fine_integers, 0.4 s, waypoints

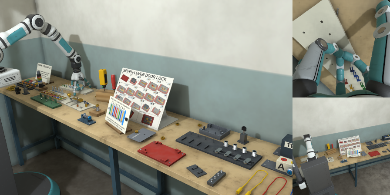R 657 -71 15, 0 0 -100, -11 99 0, 0, tips 0 -5 131, 96 -31 142, 6 6 132, -7 4 132, -95 -31 142. Base. Camera -876 -1740 750, 77 53 -35, 55 -83 -5
65664,-7064,1491,-1709,31358,-7,0,0,-534,13129,9622,-3117,14190,592,576,13212,-662,446,13192,-9526,-3117,14168,0,0,0

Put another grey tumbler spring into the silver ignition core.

64737,-7886,4803,-1639,31362,-14,0,0,666,12129,9285,-3022,14382,-282,-384,12186,338,-454,11992,-8985,-2920,14464,0,2,1
